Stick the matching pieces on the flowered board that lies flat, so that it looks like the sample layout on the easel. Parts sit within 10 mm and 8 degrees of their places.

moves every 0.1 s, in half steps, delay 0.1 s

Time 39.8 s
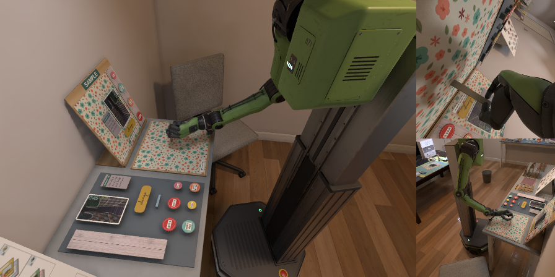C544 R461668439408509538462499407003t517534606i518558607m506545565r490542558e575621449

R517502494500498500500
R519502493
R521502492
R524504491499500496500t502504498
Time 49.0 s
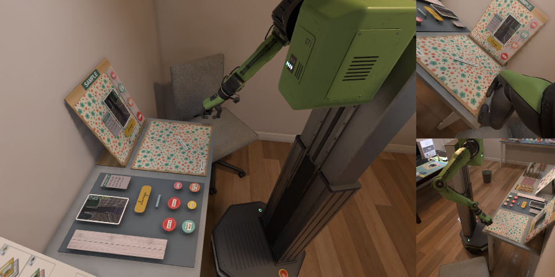C544 R509676467501600502400501492009t517530606i518564607m507543574r490540566e582579493

R499500498 B500500537
B500500550
B500500561
R499498498 B500500569
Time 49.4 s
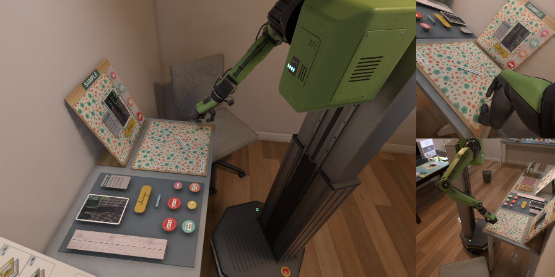C544 R500676457501600502402501481009t517530606i518564607m507543574r490540566e572579492

R500498498 B500500574
B500500576
B500500574
B500500569
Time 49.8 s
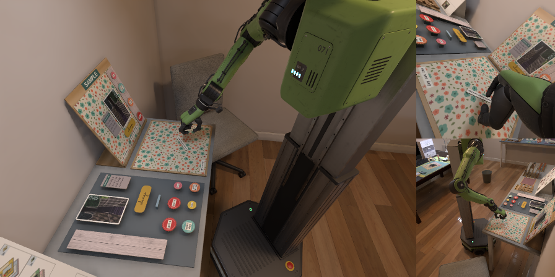C544 R483676434500600503409501458009t517530606i518564607m507543574r490540566e543579485

B500500561
B499500550
B499500537
B500500523
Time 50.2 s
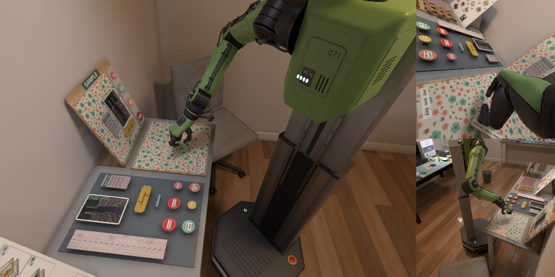C544 R477676419500600503416501445009t517530606i518564607m507543574r490540566e530579478

hold
R500502502
hold
hold
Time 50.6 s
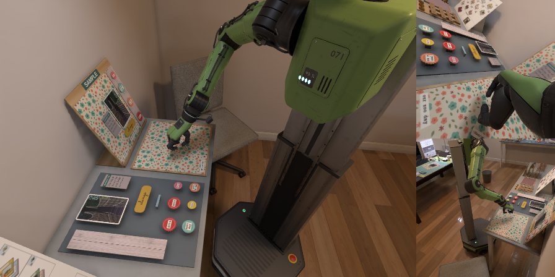C544 R476676416500600503418501443009t517530606i518564607m507543574r490540566e526579476

hold
hold
R501508518498498498500
R503520539497498495500
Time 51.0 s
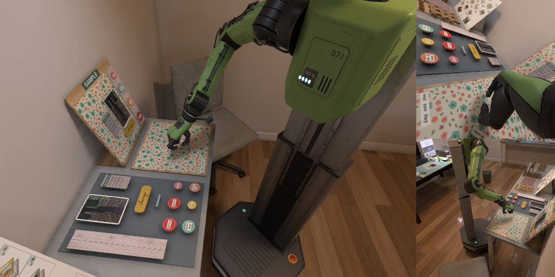C544 R476676417500600502418501443009t517530606i518564607m507543574r490540566e526579476

R504530560495498493500
R504534570493500495500
R501540565496502499500
R499544555499506504500
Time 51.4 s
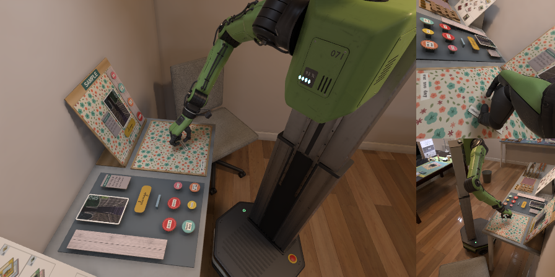C544 R477684431504600499418502442009t517530606i518564607m507543574r490540566e527578477

R498540534501508506500
R499534516503508505500
R499520504
R500508500502502500500
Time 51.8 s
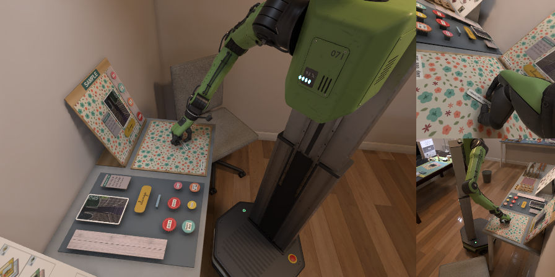C544 R476691436500600500415500447009t517530606i518564607m507543574r490540566e533585474

hold
hold
R500502500500500500500
R500504500i500500501
R500504500500502500500
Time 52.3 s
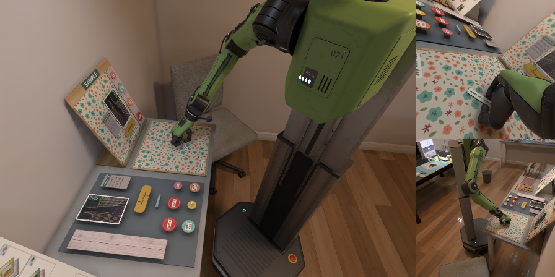C544 R476691436500600500415500447009t517530606i518564607m507543574r490540566e533585474

hold
Rt500501500
hold
Rt500504500i500497501
Rt500505500i500496501
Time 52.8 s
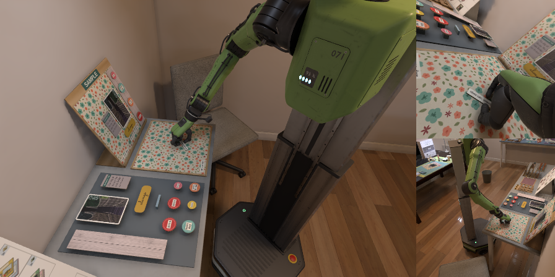C544 R476691436500600499415499448007t517531606i518562607m507543574r490540566e533586474

hold
Ri500496501
Rt500497500i500501500
Rt500500499i500499499m500500499r500500499
Rt501501499i501497499m500500497r500500497
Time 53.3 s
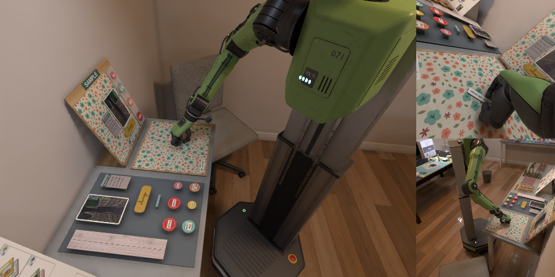C544 R476691435500600499415499448004t517533605i518560606m507544574r490540566e533586474

hold
Rt500502500i500497500m500500497r500500497
Rm500500497r500500497
Rt500503499i500497500m500500497
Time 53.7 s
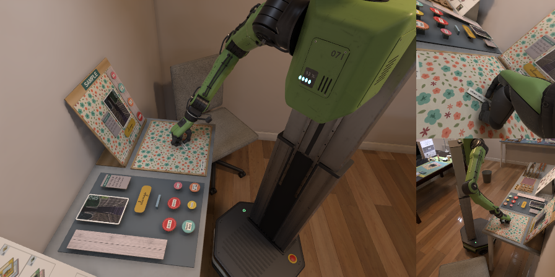C544 R476691435500600499415499448003t517534606i518559607m507544570r490540562e533586474

Rm500500497r500500497
hold
Rm500500497r500501498
hold
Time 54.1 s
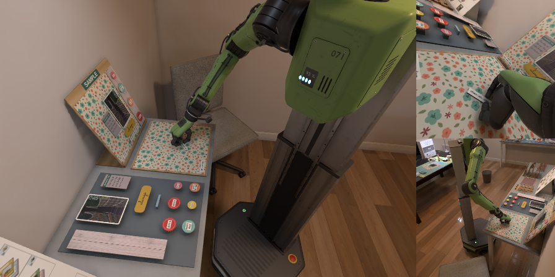C544 R476691435500600499415499447003t517534606i518559607m507544567r490540559e533586474

hold
R504490501500496498500m500501499r500501499
R507478497499494496500
R510472475497494495500i501496498
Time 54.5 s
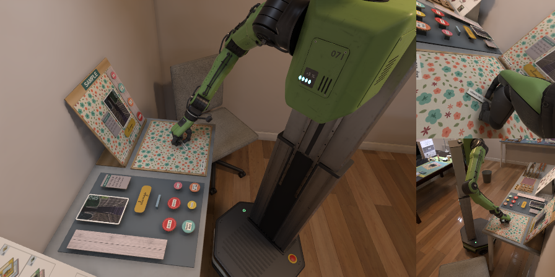C544 R476689435501600499416500446003t517534606i518559608m507544564r490542558e531583475

R514472454498496498500
R516480428500500502500i501496498
R519488412501504504500
R519490400501508506500
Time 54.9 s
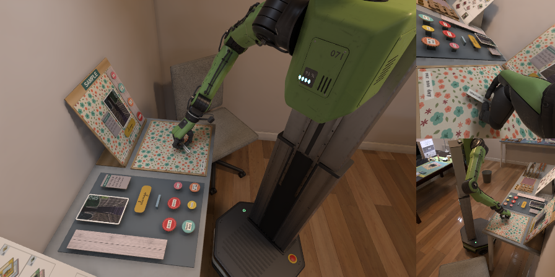C544 R480685421500600498416499445003t517534606i519559607m507545564r490542558e534585474

R515488397501508506500
R512484394501508504500
R511480396500508502500
R512476405
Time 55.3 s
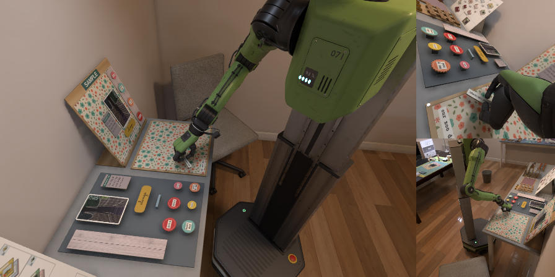C544 R482683402497600499413497450003t517534606i519559607m507545564r490542558e543597467

R512474417500502500500
R511476433498502498500
R509480449
R505490470
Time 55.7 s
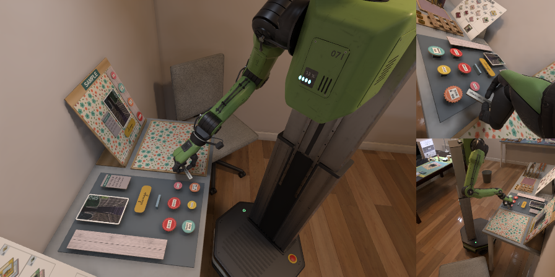C544 R484677385497600499412497452003t517534606i519559607m507545564r490542558e552610453

hold
hold
hold
hold
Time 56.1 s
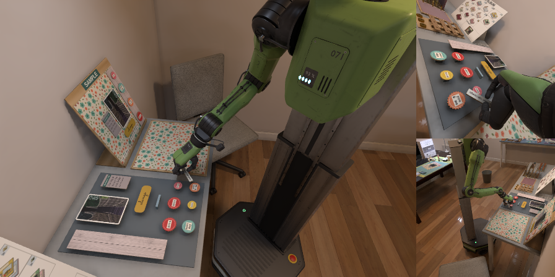C544 R484677383497600499412497452003t517534606i519559607m507545564r490542558e553611451

hold
B500500493
B500500482
B500500467
R502498502 B500500454
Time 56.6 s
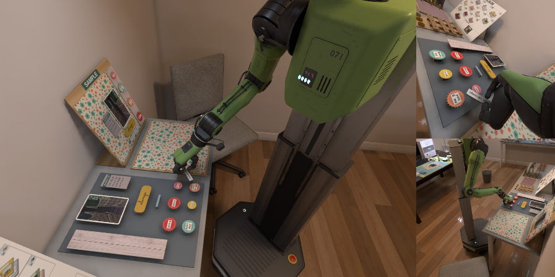C544 R484677386497600499411497454003t517534606i519559607m507545564r490542558e554611452

B500500443
B500500435
R500500500 B500500428
B500500424
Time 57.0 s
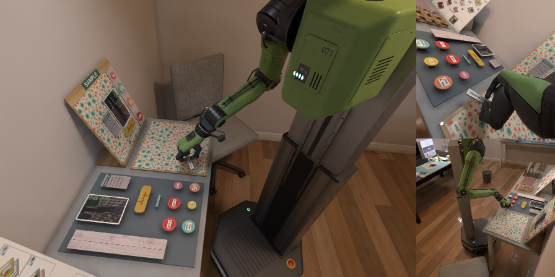C544 R487677404497600499404497471003t517534606i519559607m507545564r490542558e570611457

R500500502 B500500422
B500500423
B500500427
B500500433
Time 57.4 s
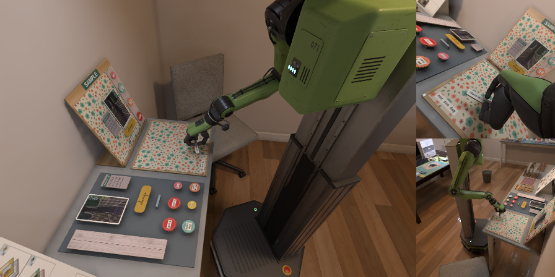C544 R495677426497600500400497493003t517534606i519559607m507545564r490542558e588610459

B500500441
R497500499 B500500450
B500500462
B500500476
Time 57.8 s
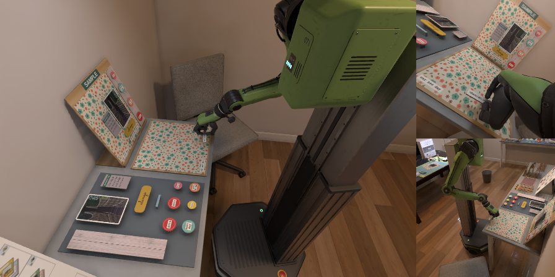C544 R504677440497600500401497510003t517534606i519559607m507545564r490542558e599611458

R499500498 B500500489
R498500496
hold
hold
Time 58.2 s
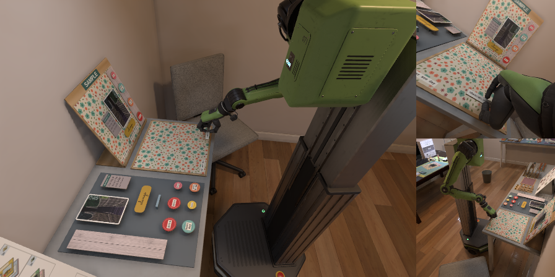C544 R506677442497600500401497513003t517534606i519559607m507545564r490542558e601611457

hold
R492512484
R481526467497500499500
R476542461496500497500
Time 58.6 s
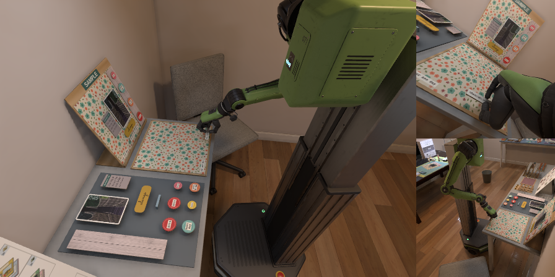C544 R505678441497600500401497513003t517534606i519559607m507545564r490542558e600612455

R479552466
R488550479497498499500
R496540493
R499522498
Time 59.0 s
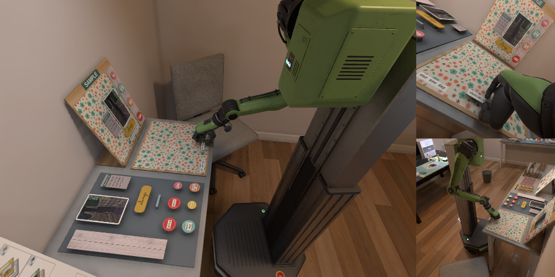C544 R501689434499600498401499512003t517534606i519559607m507545564r490542558e595619443

R500506500
R500500500
hold
Rt500502499
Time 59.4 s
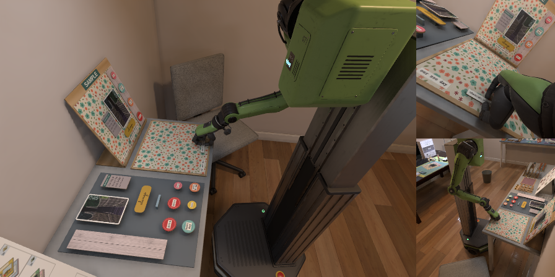C544 R501690434498600498401499512003t517534606i519559607m507545564r490542558e595619443

Rt500501500i500499500
Rt500499500i500501500
Rt500498500i500503500
Rt500496500i500504500
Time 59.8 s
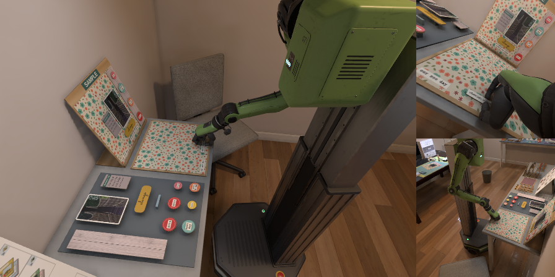C544 R501690434498600498401499512004t517533606i519559607m507545564r490542558e595619443

Rt500497500i499504500m500499504r500499503
Rm500500506r500499505
Rm500500506r500498506
Rm499500505r500499505
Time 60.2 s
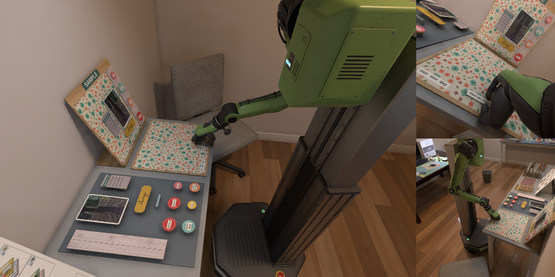C544 R501690434498600498401499512009t517530606i518563607m507544568r490541560e595619443

R500498500m499499504
R500496500m500500502r500500502
R500496500m500500501
R500496500m500500501
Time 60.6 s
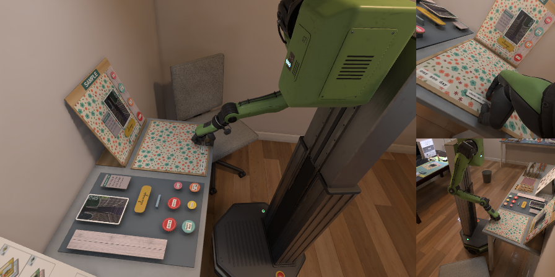C544 R501690434498600498401499512009t517530606i518564607m506543573r490540565e595619443

R500496500
R500496500
hold
R500498500
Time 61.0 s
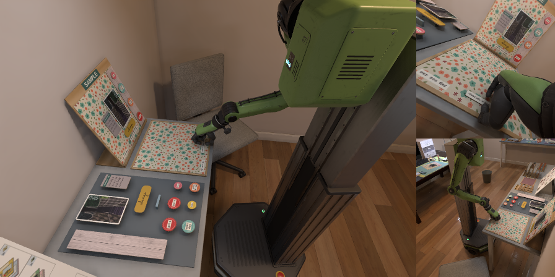C544 R501689434498600498401499512009t517530606i518564607m506543574r490540566e595619443

hold
hold
R496488500499498507500
R491478500499496516500
R489482501496492524500
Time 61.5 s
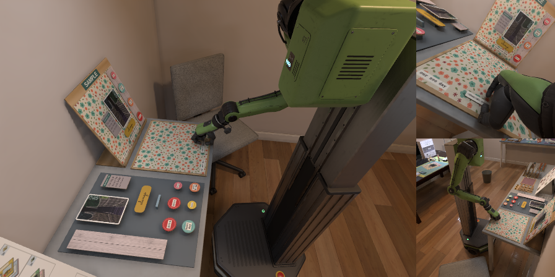C544 R500688434497600498401497512009t517530606i518564607m506543574r490540566e596618444

R487494502495490529500
R490504503494490532500
R492510502495490531500
R496518502496492524500
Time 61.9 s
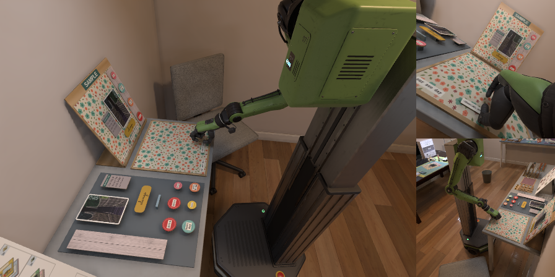C544 R497686434474596493403475505009t517530606i518564607m506543574r490540566e599616447

R498522501498496514500
hold
R500506500
Rt500499501
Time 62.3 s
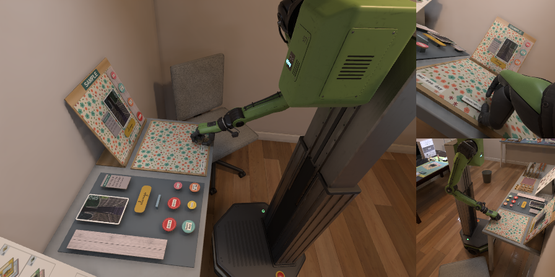C544 R496689434466593491406466503008t517531605i518564607m506543574r490540566e599616446

R500506500
R499506498501500497500
R496504497505502487500t501498502
R496502497508504476500
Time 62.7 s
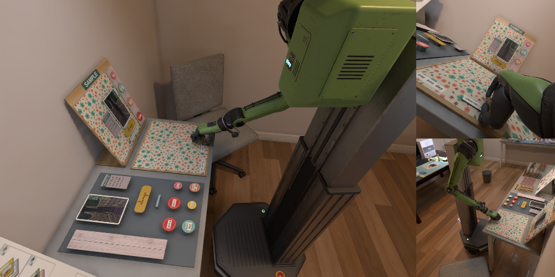C544 R497689434467594492406467503007t517531605i518564608m506543574r490540566e599616446

R496502497509506469500t501497502
R497504499508508467500
R499504498505506478500
R501508502502502490500
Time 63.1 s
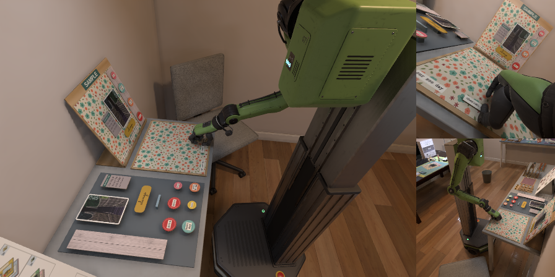C544 R497689434488599499401488506009t518530607i518564607m506543574r490540566e596619444

R501510502501500497500
R501510502
R501510502t500498502
hold
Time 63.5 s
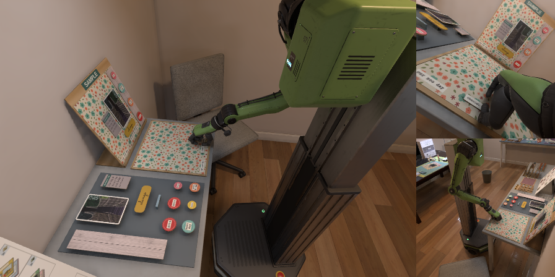C544 R497690434490599500401490507008t517530605i518564607m506543574r490540566e594619443

hold
R504496513501500497500t501497503
R512482530504500496500
R519476553508500494500
R527476569512502492500t500501499
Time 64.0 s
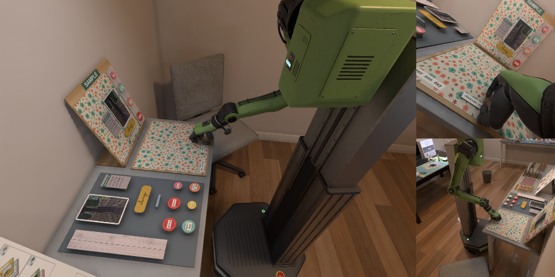C544 R499688438493600502401493507011t518528608i518564607m506543574r490540566e596617449

R533482584513502489500
R533482593516502488500t499502498
R530482597518502487500t499501499
R526480598519502488500
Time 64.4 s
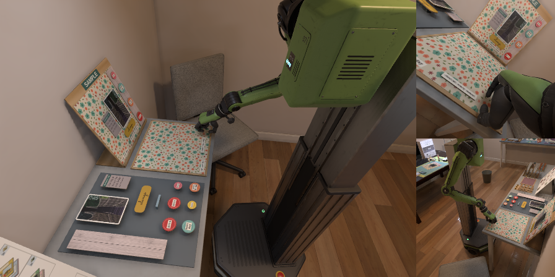C544 R505684454499599511400499508010t518529607i518564607m506543574r490540566e597610462

R522478598519500488500
R517474597520500490500
R512470597522500489500
R508466597522502489500
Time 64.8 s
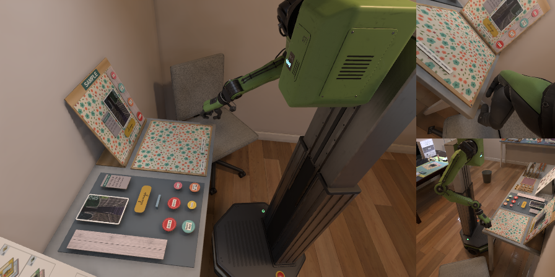C544 R510680475507597524401506508009t517530606i518564607m506543574r490540566e594597480

R501464589521500492500
R496464578519500493500
R492470560515500495500
R494474546512500496500
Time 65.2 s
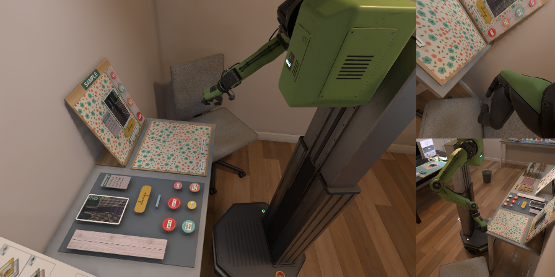C544 R511671496514591539401511510009t517530606i518564607m506543574r490540566e585580495

R495484525508500498500
hold
R500500500
hold
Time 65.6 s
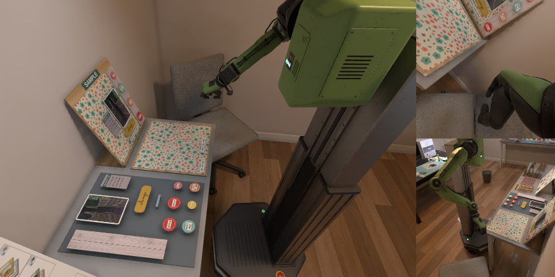C544 R510669500515589543401511510009t517530606i518564607m506543574r490540566e583577497

hold
Rt501498504i499503505m500500504r500500501
Rt501487514i499516515m499504521r500498513
Rt502472518i501531517m498525542r499511539
Rt499468512i503534509m498548543r497547553
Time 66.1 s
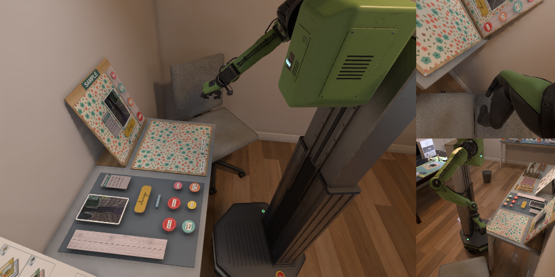C544 R511669501515589543401511511016t518526612i517570615m506543582r490539570e583577497

Rt498474503i503520502m499556527r498564538
Rt497486498i503507499m500532509r499546514
Rt498492498i502504499m500518500r500524500
Ri501503499r500511499
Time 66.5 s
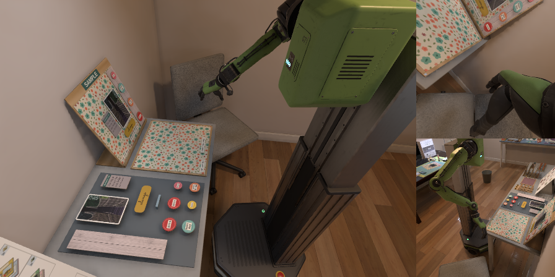C544 R511669500515589543401511511096t516491624i520603625m504599626r488598623e583577497

Rt499506501i500496500m500498499r500499499
Rt499517502i500484501m500488500r500491499
Rt500516501i500485501m500488500r500490499
Rt500506500i500496500m500499500r500493500
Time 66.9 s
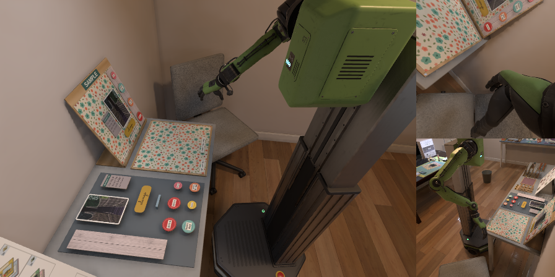C544 R511669500515589543401511511080t515500625i521594625m504596625r488597622e583577497

Rt500508500i500496500m500497500r500492500
Rt500502500i500498500r500498500
Ri500497500m500495500r500497500
Rt500501500m500499500
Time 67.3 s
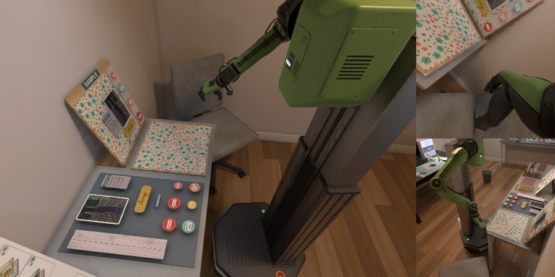C544 R511669500515589543401511511068t515507625i521589625m504592625r488590622e583577497

Rt500512500i500493500m500497500
Rt500499500i500499500
Ri500501500
hold
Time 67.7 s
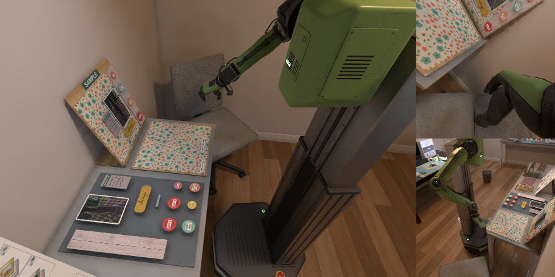C544 R511669500515589543401511511059t515513625i521584625m504589625r488589622e583577497

hold
Ri500506500m500506500r500506500
Ri500505501m500514500r500513499
Ri501514498m500514500r499514498
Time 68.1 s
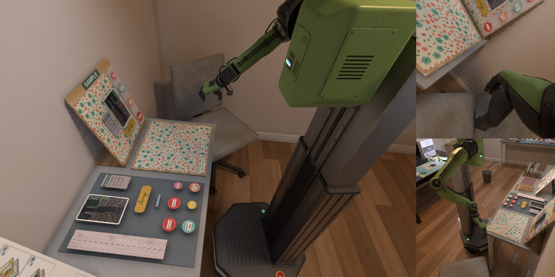C544 R511669500515589543401511510070t515506625i521591626m504592625r488592622e583577497

Ri502514497m500514498r498514497
Ri503514496m500514497r498514496
Ri502514496m500514497r499514495
Ri502513495m500513497r499513494
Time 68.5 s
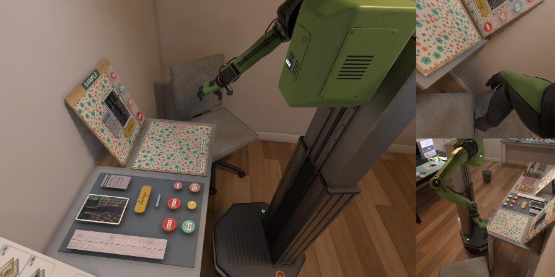C544 R511669500515589543401511511091t515506625i524610622m504614623r486614617e583577497

Ri501513494m500510497r499511495
Ri501509495m500508498r499508497
Ri501508495m500506499r500505498
Ri500506496m500505499r500505498
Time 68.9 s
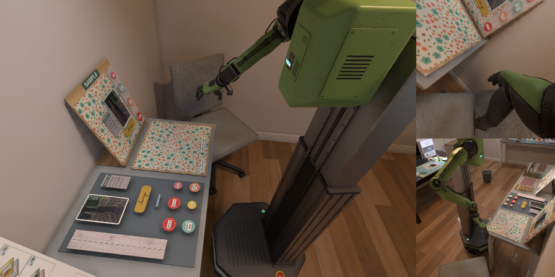C544 R511669500515589543401511510096t515506625i525624615m504626620r485626612e583577497

Ri500506495m500505499r500505498
R499500498i500506495m500504499r500504498
Ri501506495r500504498 B496500510
Ri501508493 B491500528
